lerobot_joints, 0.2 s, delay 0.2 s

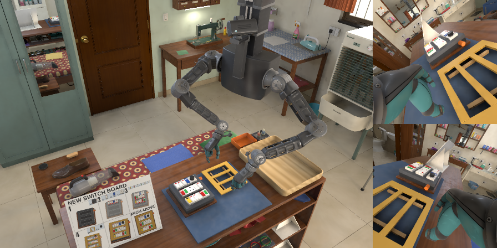R joints 77 6 -130 107 -155 77 -29, 377 45 75, 7 24 -97, 95 -30 0, 34, tips 15 13 124, 15 80 126, 6 44 75, -10 41 66. L joints 8 60 -43 107 30 -39 32, 458 292 60, 0 1 -100, -95 30 0, 33, tips 15 -13 124, 15 -80 125, 6 -43 74, -10 -40 66. Torso joints 504. Base. Camera 1585 868 1380, -62 -53 -58, -66 75 0
{"right_j1.pos": 76.9, "right_j2.pos": 5.8, "right_j3.pos": -129.6, "right_j4.pos": 106.7, "right_j5.pos": -155.1, "right_j6.pos": 77.5, "right_j7.pos": -28.5, "right_grip.pos": 35, "right_thumb_x.pos": 15.3, "right_thumb_y.pos": 13.1, "right_thumb_z.pos": 124.3, "right_index_x.pos": 15.0, "right_index_y.pos": 79.7, "right_index_z.pos": 125.7, "right_middle_x.pos": 6.2, "right_middle_y.pos": 43.6, "right_middle_z.pos": 74.6, "right_ring_x.pos": -9.8, "right_ring_y.pos": 40.6, "right_ring_z.pos": 66.0, "left_j1.pos": 8.1, "left_j2.pos": 59.7, "left_j3.pos": -42.6, "left_j4.pos": 107.2, "left_j5.pos": 29.5, "left_j6.pos": -38.6, "left_j7.pos": 31.9, "left_grip.pos": 35, "left_thumb_x.pos": 15.1, "left_thumb_y.pos": -13.3, "left_thumb_z.pos": 124.1, "left_index_x.pos": 15.1, "left_index_y.pos": -80.2, "left_index_z.pos": 125.3, "left_middle_x.pos": 6.0, "left_middle_y.pos": -43.1, "left_middle_z.pos": 73.9, "left_ring_x.pos": -9.9, "left_ring_y.pos": -39.8, "left_ring_z.pos": 66.3, "t1.pos": 504.2, "forward.pos": 0.0, "left.pos": 0.0, "turn_left.pos": 0.0}

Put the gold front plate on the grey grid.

{"right_j1.pos": 75.4, "right_j2.pos": 5.6, "right_j3.pos": -130.4, "right_j4.pos": 105.3, "right_j5.pos": -156.5, "right_j6.pos": 76.7, "right_j7.pos": -27.6, "right_grip.pos": 35, "right_thumb_x.pos": 15.3, "right_thumb_y.pos": 13.0, "right_thumb_z.pos": 124.3, "right_index_x.pos": 15.0, "right_index_y.pos": 79.9, "right_index_z.pos": 125.7, "right_middle_x.pos": 6.0, "right_middle_y.pos": 43.6, "right_middle_z.pos": 75.0, "right_ring_x.pos": -9.8, "right_ring_y.pos": 40.7, "right_ring_z.pos": 66.0, "left_j1.pos": 8.0, "left_j2.pos": 59.8, "left_j3.pos": -42.6, "left_j4.pos": 107.3, "left_j5.pos": 29.5, "left_j6.pos": -38.5, "left_j7.pos": 32.0, "left_grip.pos": 35, "left_thumb_x.pos": 15.2, "left_thumb_y.pos": -13.9, "left_thumb_z.pos": 124.1, "left_index_x.pos": 15.0, "left_index_y.pos": -80.5, "left_index_z.pos": 125.4, "left_middle_x.pos": 6.0, "left_middle_y.pos": -43.1, "left_middle_z.pos": 74.0, "left_ring_x.pos": -9.9, "left_ring_y.pos": -39.8, "left_ring_z.pos": 66.3, "t1.pos": 504.2, "forward.pos": 0.0, "left.pos": 0.1, "turn_left.pos": 0.0}
